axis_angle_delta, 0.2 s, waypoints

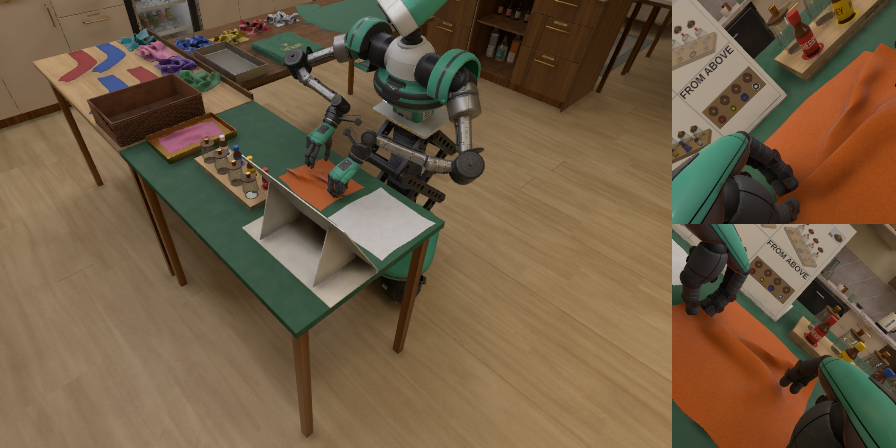R 418 -70 844, 20 3 -98, 97 16 20, 76, tips 14 2 125, 24 94 126, 6 94 125, -10 40 66, -21 39 59. L 477 106 834, 1 0 -100, -99 14 -1, 7, tips 15 -35 124, 24 -56 125, 6 -58 125, -10 -40 65, -21 -40 58. Base. Camera 1266 962 1792, -49 -53 -69, -75 66 2

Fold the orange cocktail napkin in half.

right position: -1.1 0.3 -0.5; rotation: 0.86 0.05 -0.51 0.2; gripper: 9.3; thumb: 0.7 -1.7 -0.4; index: 0.0 0.0 0.0; ring: 0.0 0.0 0.0; little: 0.0 0.0 0.0
left position: 0.0 0.0 -0.1; gripper: 0.9; thumb: 0.0 0.1 0.0; index: 0.0 0.0 0.0; middle: 0.0 0.0 0.0; ring: 0.0 0.0 0.0; little: 0.1 0.0 -0.1
base: 0.0 0.0 0.0
